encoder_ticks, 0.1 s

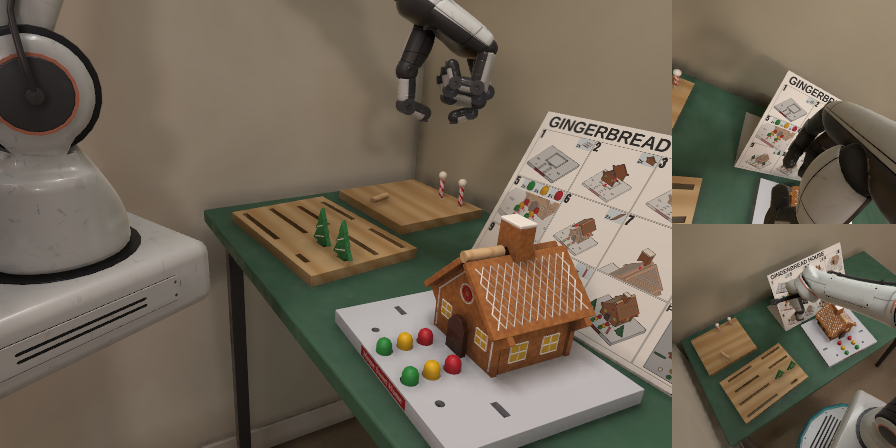R joints 21 -1 120 -38 41 32, 530 -222 1039, -9 1 -100, 70 -71 -7, 12, tips 24 43 155, 25 91 157, 9 62 105, -14 57 94, -30 55 85. Torso joints 523. Base. Camera -176 -561 1181, 75 55 -37, 60 -80 3
2285,2031,3409,1618,2515,2407,12,24,43,155,25,91,157,9,62,105,-14,57,94,-30,55,85,523,0,0,2048

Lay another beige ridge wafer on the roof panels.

2289,2049,3393,1785,2449,2188,12,24,43,155,24,91,157,9,61,105,-14,57,94,-29,55,84,523,0,0,2048
